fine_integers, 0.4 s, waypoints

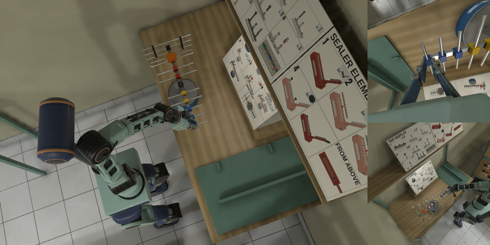R 412 160 195, 38 -2 -92, 4 100 -1, 17. Base. Camera 370 -372 1782, 0 33 -94, 94 -32 -11
41215,15988,19500,515,27514,-245,1672,0,0,0

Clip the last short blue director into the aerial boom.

41143,16096,19702,517,27618,-194,4493,0,-18,-1
